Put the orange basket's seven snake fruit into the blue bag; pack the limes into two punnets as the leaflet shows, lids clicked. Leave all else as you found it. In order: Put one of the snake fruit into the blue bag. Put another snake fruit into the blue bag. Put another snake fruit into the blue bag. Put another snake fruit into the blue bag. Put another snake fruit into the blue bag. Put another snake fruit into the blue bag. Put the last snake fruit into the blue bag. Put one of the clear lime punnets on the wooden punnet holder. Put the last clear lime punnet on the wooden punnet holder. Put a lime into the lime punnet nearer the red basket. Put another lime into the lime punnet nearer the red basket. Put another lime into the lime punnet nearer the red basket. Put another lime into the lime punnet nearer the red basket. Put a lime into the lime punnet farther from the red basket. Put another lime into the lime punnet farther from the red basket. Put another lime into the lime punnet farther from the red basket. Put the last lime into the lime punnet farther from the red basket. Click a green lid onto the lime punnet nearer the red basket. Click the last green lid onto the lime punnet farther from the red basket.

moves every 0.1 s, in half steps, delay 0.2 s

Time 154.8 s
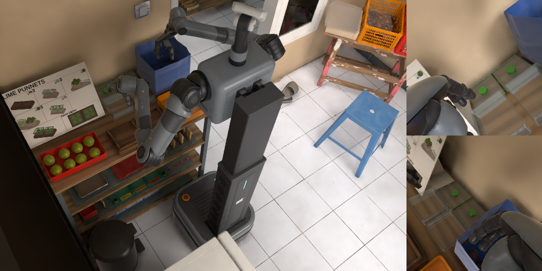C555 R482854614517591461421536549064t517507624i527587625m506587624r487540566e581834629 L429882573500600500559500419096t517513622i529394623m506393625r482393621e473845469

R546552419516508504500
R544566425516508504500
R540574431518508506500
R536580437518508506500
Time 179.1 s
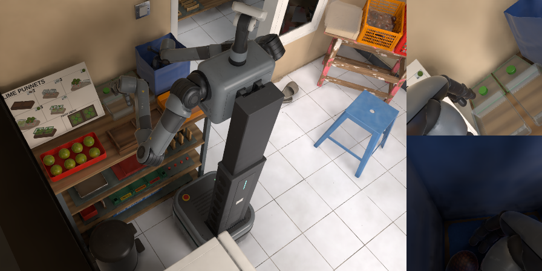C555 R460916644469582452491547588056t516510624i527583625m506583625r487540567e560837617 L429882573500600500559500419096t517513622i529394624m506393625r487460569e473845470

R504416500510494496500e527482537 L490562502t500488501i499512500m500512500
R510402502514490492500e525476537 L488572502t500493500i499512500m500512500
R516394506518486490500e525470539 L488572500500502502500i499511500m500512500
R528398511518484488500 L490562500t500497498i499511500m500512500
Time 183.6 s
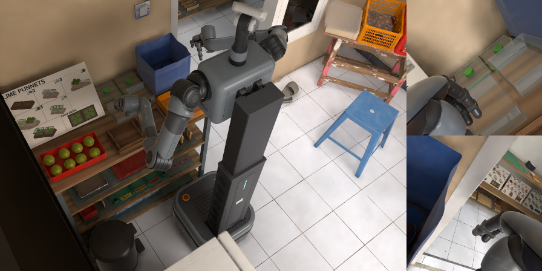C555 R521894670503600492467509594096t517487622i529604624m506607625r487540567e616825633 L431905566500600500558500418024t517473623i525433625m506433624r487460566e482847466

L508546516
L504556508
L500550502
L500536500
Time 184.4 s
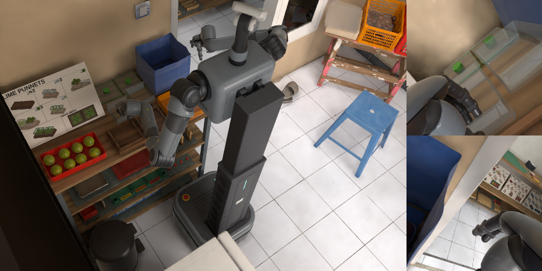C555 R521894670503600492467509594096t517487622i529604624m506607625r487540567e616825633 L432918570499600500557500418018t517468622i525433625m506433624r487460566e484852472

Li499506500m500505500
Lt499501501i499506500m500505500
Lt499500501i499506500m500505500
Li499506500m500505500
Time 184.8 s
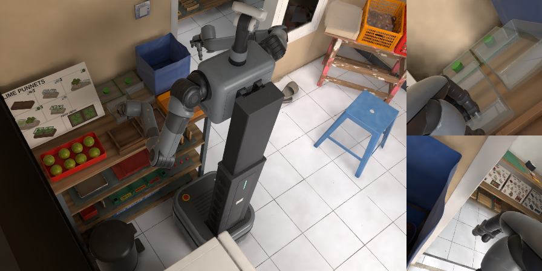C555 R521894670503600492467509594096t517487622i529604624m506607625r487540567e616825633 L433919570500600499557500418009t517465623i525439625m506439625r487460566e485852472

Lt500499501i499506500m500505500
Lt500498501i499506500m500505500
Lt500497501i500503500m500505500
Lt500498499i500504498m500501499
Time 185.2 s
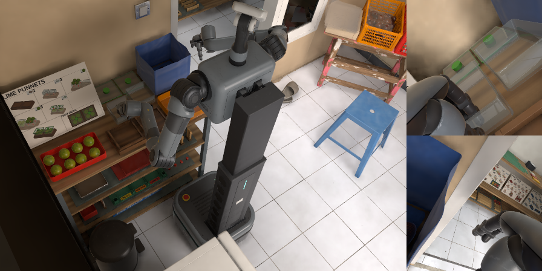C555 R521894670503600492467509594096t517487622i529604624m506607625r487540567e616825633 L433919569500600499558500418001t517463623i524446626m506445625r487460566e485852472

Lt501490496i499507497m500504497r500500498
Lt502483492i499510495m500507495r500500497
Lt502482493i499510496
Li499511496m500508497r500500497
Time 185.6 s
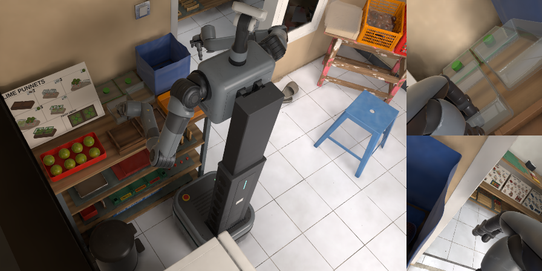C555 R521894670503600492467509594096t517487622i529604624m506607625r487540567e616825633 L433920569500600499558500418000t517462623i524447625m506447624r487460565e485852471

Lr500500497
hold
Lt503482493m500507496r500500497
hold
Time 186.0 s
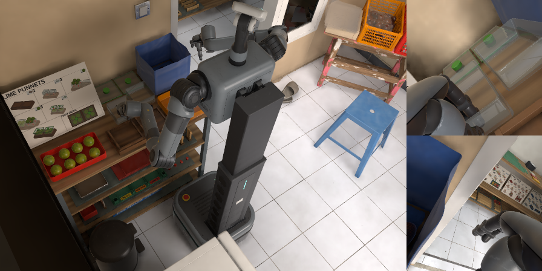C555 R521894670503600492467509594096t517487622i529604624m506607625r487540567e616825633 L433920569500600499558500418000t516462623i524448625m506447624r487460561e485852471

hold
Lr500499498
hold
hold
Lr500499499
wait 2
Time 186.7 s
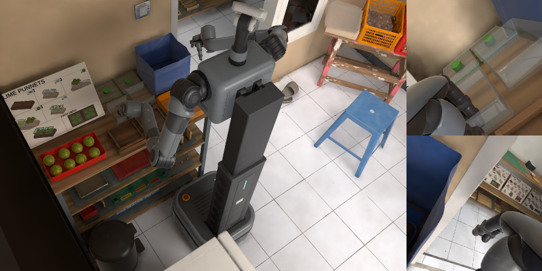C555 R521894670503600492467509594096t517487622i529604624m506607625r487540567e616825633 L433920569500600500558500418000t517462623i524448625m506447624r487458557e485852471

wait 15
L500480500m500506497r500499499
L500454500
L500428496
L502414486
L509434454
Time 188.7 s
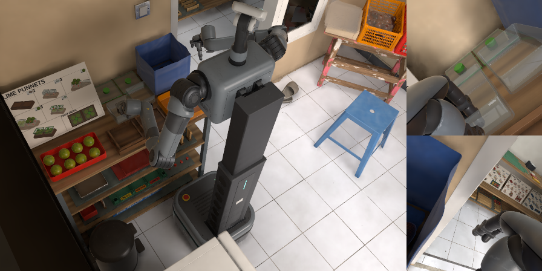C555 R521894670503600492467509594096t517487622i529604624m506607625r487540567e616825633 L433913569500600500558500418000t517461623i524447625m506447624r486457556e484850469

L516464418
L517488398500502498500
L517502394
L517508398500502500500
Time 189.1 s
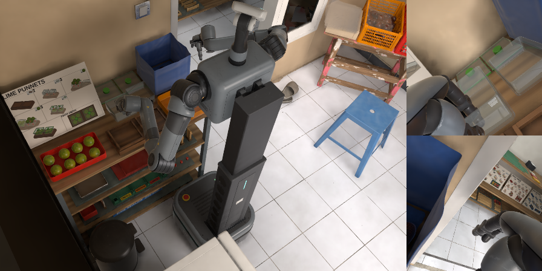C555 R521894670503600491467509594096t517487622i529604624m506607625r487540567e616825633 L435901557500600500557500418000t517461623i524447625m506447624r486457556e488840454

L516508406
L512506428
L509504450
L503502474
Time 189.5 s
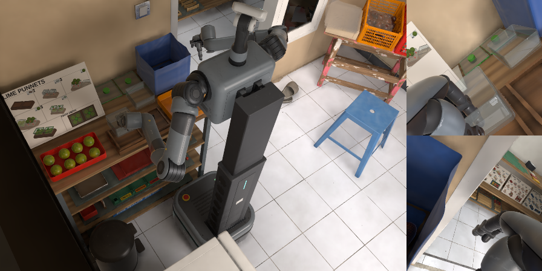C555 R521894670503600492467509594096t517487622i529604624m506607625r487540567e616825633 L439902535500600500556500417000t517461623i524447625m506447624r486457556e498827442

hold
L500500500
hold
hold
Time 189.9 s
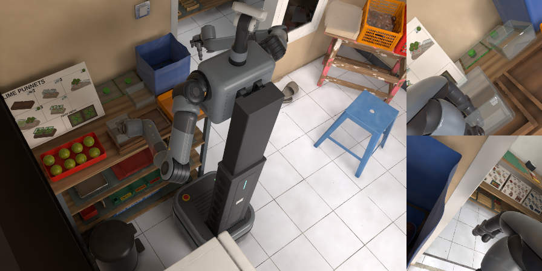C555 R521894670503600492467509594096t517487622i529604624m506607625r487540567e616825633 L439902530500600500556500417000t517461623i524447625m506447624r486457556e499824440

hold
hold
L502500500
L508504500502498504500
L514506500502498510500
